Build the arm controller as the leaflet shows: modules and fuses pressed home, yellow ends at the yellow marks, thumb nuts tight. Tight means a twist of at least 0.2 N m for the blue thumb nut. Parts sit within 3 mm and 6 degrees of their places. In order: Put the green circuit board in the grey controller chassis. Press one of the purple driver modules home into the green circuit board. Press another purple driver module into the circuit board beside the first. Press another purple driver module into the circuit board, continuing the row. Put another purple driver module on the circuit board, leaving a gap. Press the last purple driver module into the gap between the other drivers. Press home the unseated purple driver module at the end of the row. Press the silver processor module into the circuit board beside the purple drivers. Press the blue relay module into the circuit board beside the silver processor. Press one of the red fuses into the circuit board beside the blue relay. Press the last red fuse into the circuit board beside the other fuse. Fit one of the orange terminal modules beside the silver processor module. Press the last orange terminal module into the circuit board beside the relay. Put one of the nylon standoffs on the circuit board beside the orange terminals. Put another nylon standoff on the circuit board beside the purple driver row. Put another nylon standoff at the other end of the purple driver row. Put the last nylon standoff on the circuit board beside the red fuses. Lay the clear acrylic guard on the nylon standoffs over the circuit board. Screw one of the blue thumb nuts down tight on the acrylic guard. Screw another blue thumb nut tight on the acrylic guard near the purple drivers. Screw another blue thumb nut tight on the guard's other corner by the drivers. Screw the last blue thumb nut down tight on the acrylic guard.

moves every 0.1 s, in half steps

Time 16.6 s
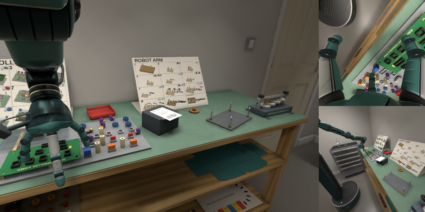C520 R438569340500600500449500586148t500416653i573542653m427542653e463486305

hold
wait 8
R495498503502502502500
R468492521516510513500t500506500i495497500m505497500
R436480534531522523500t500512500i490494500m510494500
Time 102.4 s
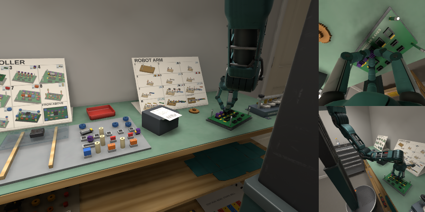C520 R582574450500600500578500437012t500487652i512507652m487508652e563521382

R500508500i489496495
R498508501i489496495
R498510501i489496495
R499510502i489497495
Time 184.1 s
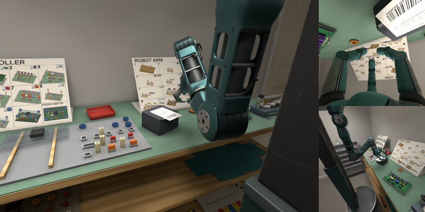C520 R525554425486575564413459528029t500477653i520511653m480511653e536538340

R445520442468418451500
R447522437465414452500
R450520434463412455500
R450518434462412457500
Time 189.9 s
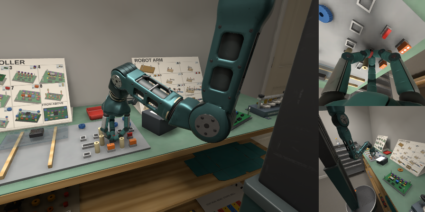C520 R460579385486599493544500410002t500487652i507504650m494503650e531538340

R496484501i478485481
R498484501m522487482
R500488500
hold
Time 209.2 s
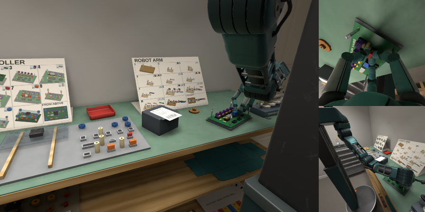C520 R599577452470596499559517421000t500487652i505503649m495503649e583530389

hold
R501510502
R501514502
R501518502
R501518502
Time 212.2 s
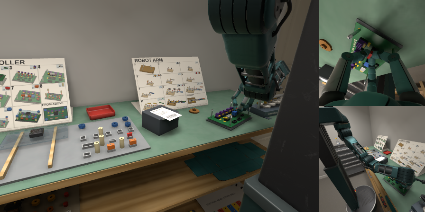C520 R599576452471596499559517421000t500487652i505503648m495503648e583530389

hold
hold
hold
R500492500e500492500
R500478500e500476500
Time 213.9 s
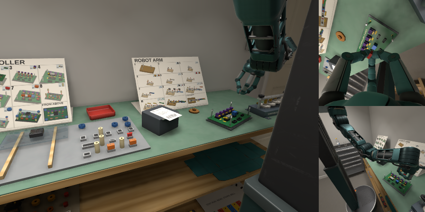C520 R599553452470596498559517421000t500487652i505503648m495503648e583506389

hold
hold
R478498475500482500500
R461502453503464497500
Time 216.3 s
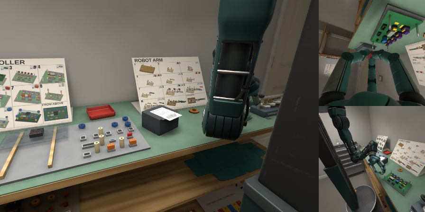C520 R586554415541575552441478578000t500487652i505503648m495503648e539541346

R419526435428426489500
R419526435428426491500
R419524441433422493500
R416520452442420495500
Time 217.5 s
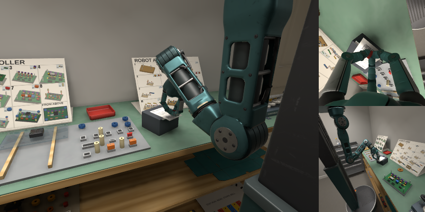C520 R510563405492596527447518417000t500487652i505503648m495503648e542541330

R335506465499410504500
R336506450499412504500
R342506435499412504500
R352504426499416504500
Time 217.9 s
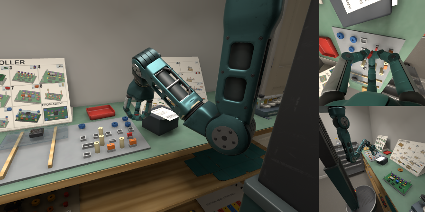C520 R475564393477596516509518402000t500487652i505503648m495503648e540542335

R383504431497432503500
R417502448497450503500
R456500472497472505500
R484500490
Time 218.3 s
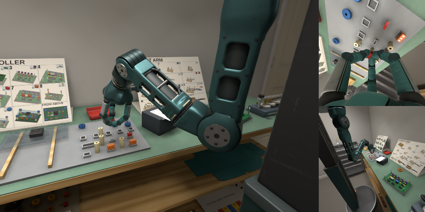C520 R460565384473596507538518409000t500487652i505503648m495503648e536542338

hold
hold
R500516500
R498534501
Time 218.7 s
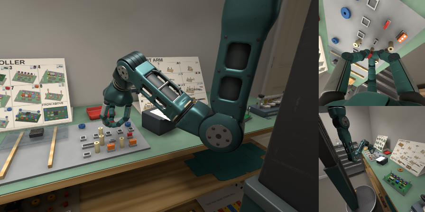C520 R460567384472596507538517409000t500487652i505503648m495503648e536542337

R496550501
R497556503
R498542501
R500524500
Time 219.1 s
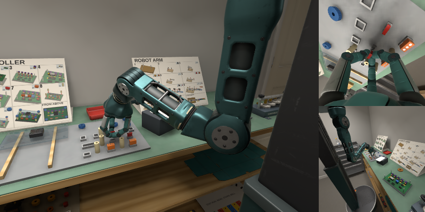C520 R459577384472596507538517409000t500487652i505503648m495503648e539542336

hold
R500502500
hold
hold
R500504500
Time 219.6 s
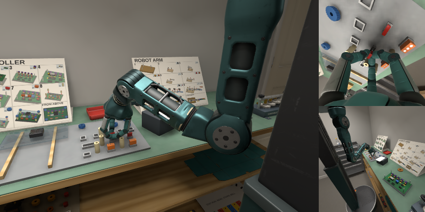C520 R459578384472596507538518409000t500487652i505503648m495503648e540542336

R502508499
R502508499
R500506500
R500506500
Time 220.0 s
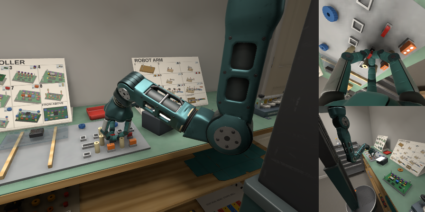C520 R460579384472596507538517409000t500487652i505503648m495503648e540542335

R500506500
hold
hold
hold
Rt500513493i488493492m512493492
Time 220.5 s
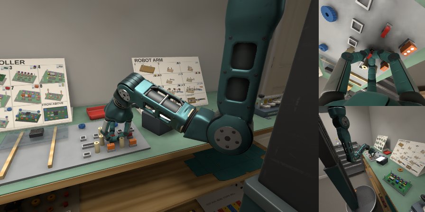C520 R460580384472596507538518409000t500487652i505503648m495503648e540542335

Rt500499500i499500500m501500500
Ri501500500m499500500
Rt500499500i501501500m499501500
Rt500499499i502501499m499501499
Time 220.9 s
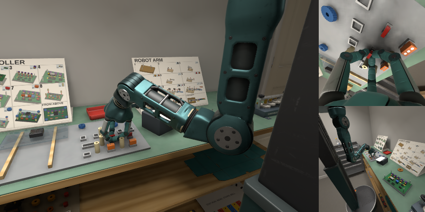C520 R460580384472596507538518409005t500484653i507504649m492504649e540542335

Rt500499499i502501500m499501499
Rt500499499
hold
hold
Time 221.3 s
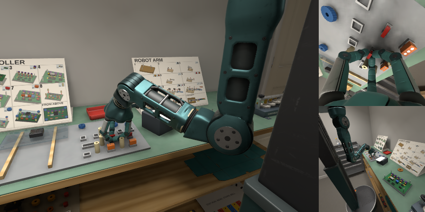C520 R460580384472596507538518409008t500483652i508505648m492505649e540542335

hold
hold
R500498500
Ri502501501
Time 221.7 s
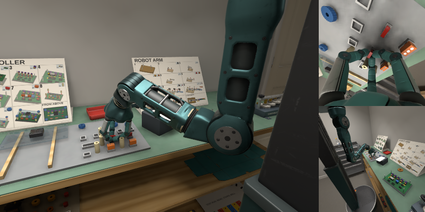C520 R460580384472596507538517409008t500483652i508505649m492505649e540542335

R500496500m499501501
hold
Ri501501501m498501501
Ri503502502m496502502
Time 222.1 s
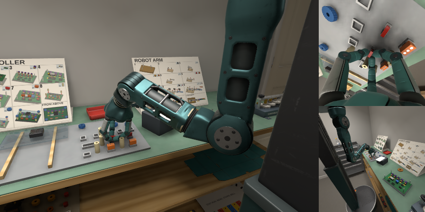C520 R460579384472596507538517409010t500483652i510506650m490506649e540542335

Ri504503502m495503502
Ri505503502m496502502
Ri505503502
Ri505503503
R500502500501500498500i506503503
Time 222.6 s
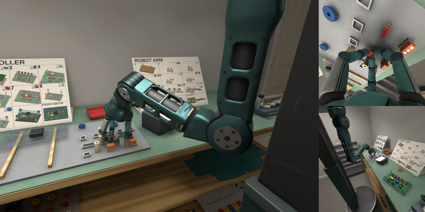C520 R460579384472596507538518409015t500483652i512507650m486508652e540542335

R500502500503500495500
R498502501502500493500
R498502501503500491500i499500500m499501501
R498502501505500488500
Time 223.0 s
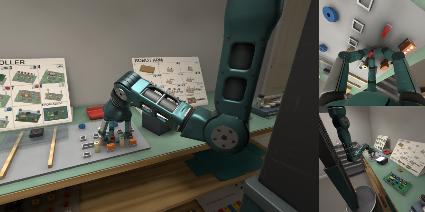C520 R460580384477597509538518409019t500483652i517510653m486508652e538542336

R498502499502500487500
R498500501502502487500
R500500500504502486500
R500500500505500488500
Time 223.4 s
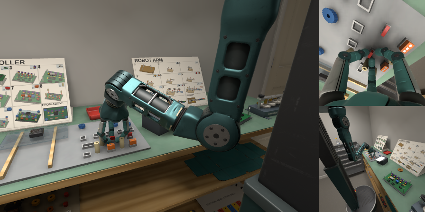C520 R460580384487598512539516409018t500482652i515509653m485509652e534542338

R500500500502500493500
R500500500501500496500
hold
hold
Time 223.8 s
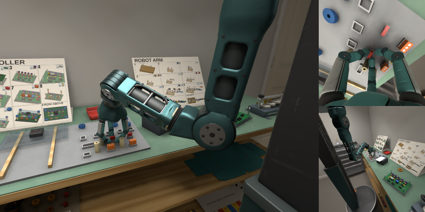C520 R460580384491599513540516410018t500482652i515509653m485509652e532542339

Ri499500500m501500500
Rt500504501i495497500m504497500
R502500499
Rt500505500i495497500m505497500
Rt500506500i495497500m505497500
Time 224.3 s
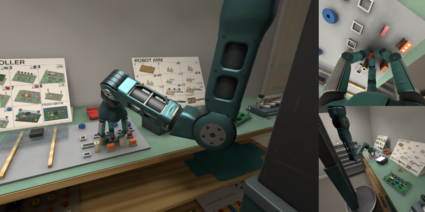C520 R460580384491599513540516410010t500486653i511506653m489507653e533542339

Rt500501500i497498500m501499500
R500500500t500509495i489493493m511494493
Rt500518489i479488484m521488484
Rt500524484i472484476m528484477
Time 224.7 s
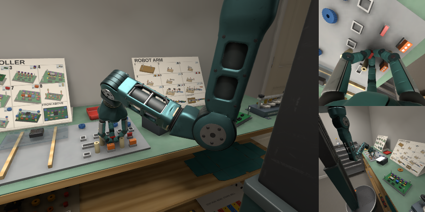C520 R460580384491599513540515410006t500488652i509505652m490506652e533542339

Rt500522486
Rt500523486i475485480m526485479
Ri477487482m523486481
Rm523486482
R499500502
R497498505
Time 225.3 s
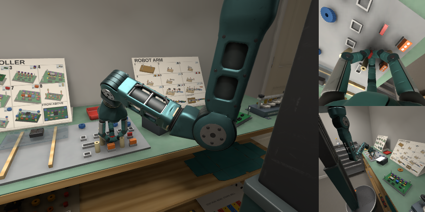C520 R460580384491599513540515410002t500487652i506503651m493504651e533542339

Ri479486483m522486482
R497494505i479486483m522486482
R497490503i479486483m522485482
R499486502i479486483m522485482
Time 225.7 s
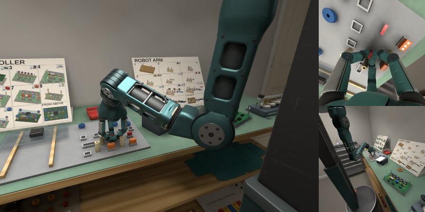C520 R460579384491599513540516410001t500487652i506503650m494504651e532542339

R502486499i480486483m521485482
R502488499i480486483m520485482
R500492500i480486484m520485483
Rt500524485i481486484m520485483
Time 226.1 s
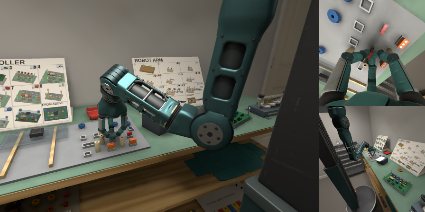C520 R460577385490599513540516410001t500487652i505503650m494503650e531542339

Ri481485484m519485483
Ri481485484m519484483
Ri481485484m519484483
R500494500i481485484m519484483
R500488500t500525485i482485484m519484484
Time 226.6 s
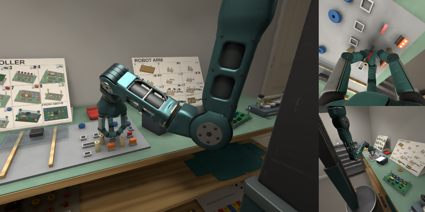C520 R460576385491599513540516410001t500487652i505503650m494503650e531542339

R500474500i482485484m519484484
R509460503500506500500i482484485m518484484
R544442520500526500500i482484485m518483484
R582428536500548500500i483484485m518483484
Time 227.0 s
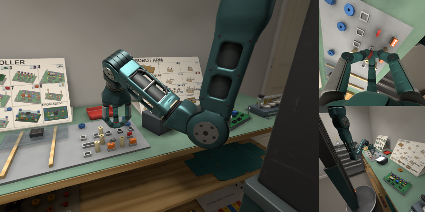C520 R466565387492599514528516405001t500487652i505503650m494504650e530542340

R618434543499570498500i483484485m518483484
R643450542498584499500t500525484i483484485m518483484
R652474533498590499500i483484485m518483484
R653492522499592498500i483484485m517483484
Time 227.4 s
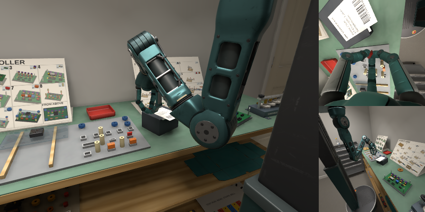C520 R496556395500599515468514406001t500487652i505503650m494504650e532542340

R637498519504592505500i483484485m517483484
R620498524510592514500i484484485m517483484
R600496539522592525500i484484486m517483485
R585492551531592532500i484484486m517483485
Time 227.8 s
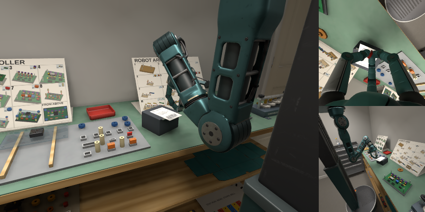C520 R520555402497597525414511450001t500487652i505503650m494504650e537542337

R581488559536590537500t500526484i484484486m517483485
R581486561540588536500i485484486m516483485
R584484562541588538500i485484486m516482485
R588484561541586538500i485484486m516482485
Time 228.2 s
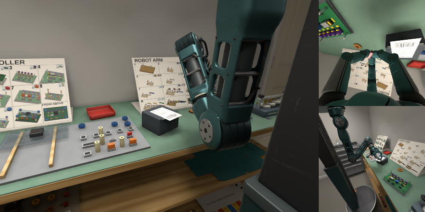C520 R538552416496584554402488513001t500487652i506503650m494504650e537542337

R590482560541582538500t500526483i485484486m516482485
R589482559541578540500i485483486m516482485
R586484557541574540500i486483486m515482485
R581486555538570543500i486483487m515482485
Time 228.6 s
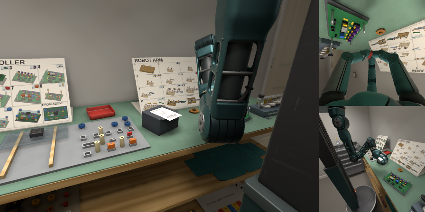C520 R557548429511565575431451553001t500487652i506503650m494504650e537542342

R578488551537566545500i486483487m515482485
R573490549533562546500i486483487m515482486
R565494547530558549500i486483487m515482486
R560498545528556552500i487483488m515482486
